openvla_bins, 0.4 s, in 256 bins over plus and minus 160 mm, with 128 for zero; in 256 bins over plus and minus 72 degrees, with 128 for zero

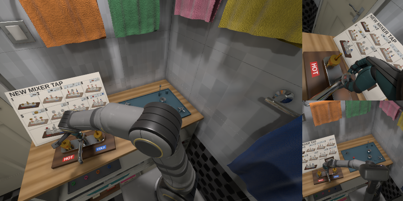R -345 164 570, 0 74 68, -73 -46 50, 23, tips 10 21 104, 21 56 105, 6 59 105. Base. Camera 623, 0 -72 -69

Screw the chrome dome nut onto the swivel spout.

128 127 129 129 187 184 27 129 127 127 128 128 128 128 128 128 128 128 128
